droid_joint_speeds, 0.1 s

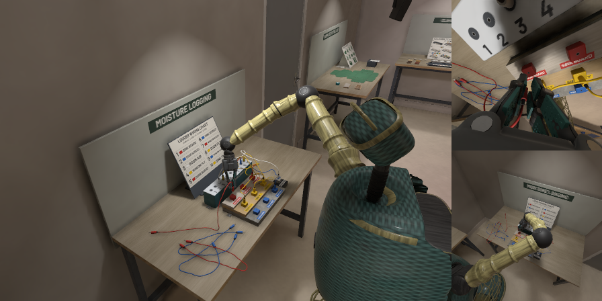R joints 134 53 19 100 140 61 71, 669 -413 156, -19 35 -92, -87 -49 -1, 11. Torso joints 732. Base. Camera 228 808 1166, 31 -80 -52, -94 -33 -5

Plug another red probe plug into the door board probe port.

[0.00, 0.00, 0.00, 0.00, 0.00, 0.00, 0.00, 1.00, 0.000, 0.000, 0.000, 0.00]
